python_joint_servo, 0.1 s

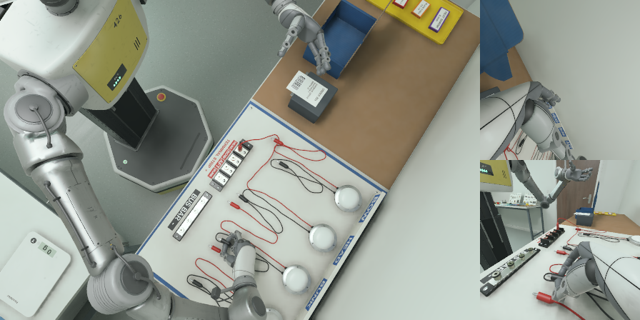R joints 74 53 -121 53 -11 83 84, 563 -310 25, -56 5 -83, 2 100 5, 0, tips 19 44 122, 18 67 123, 7 47 73, -11 44 64. L joints 10 42 9 126 -110 49 -82, 547 187 329, 30 -95 9, -90 -25 35, 104, tips 9 10 133, 25 -112 135, 6 -113 135, -11 -113 131. Torso joints 765. Base. Camera 568 -260 1093, -7 19 -98, 90 43 2
right.servo_j([1.284, 0.919, -2.112, 0.929, -0.200, 1.448, 1.467])
right.gripper.move(0.000)
right.move_thumb(0.019, 0.044, 0.122)
right.move_index(0.018, 0.067, 0.123)
right.move_middle(0.007, 0.047, 0.073)
right.move_ring(-0.011, 0.044, 0.064)
left.servo_j([0.183, 0.726, 0.159, 2.194, -1.914, 0.862, -1.435])
left.gripper.move(0.104)
left.move_thumb(0.009, 0.010, 0.133)
left.move_index(0.025, -0.112, 0.135)
left.move_middle(0.006, -0.113, 0.135)
left.move_ring(-0.011, -0.113, 0.131)
torso.move(0.765)
base.move(0.000, 0.000, 0.000)

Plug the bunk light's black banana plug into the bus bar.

right.servo_j([1.306, 0.971, -2.081, 1.012, -0.227, 1.428, 1.406])
right.move_thumb(0.020, 0.051, 0.119)
right.move_index(0.020, 0.061, 0.121)
right.move_middle(0.007, 0.047, 0.070)
right.move_ring(-0.011, 0.045, 0.061)
left.servo_j([0.183, 0.725, 0.158, 2.193, -1.915, 0.863, -1.435])
